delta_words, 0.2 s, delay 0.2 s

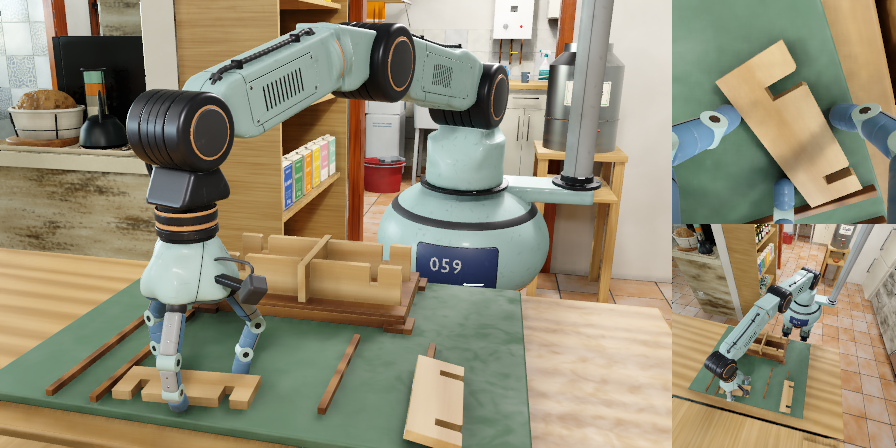R -143 331 597, 0 100 0, -93 0 -36, 76, tips 0 -45 147, 40 23 147, -40 23 147. Base. Camera 358, 0 27 96, 100 0 0

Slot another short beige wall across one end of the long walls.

R down 1 tipaway 0 close 25t500507499i493496500m507496500 B500500500
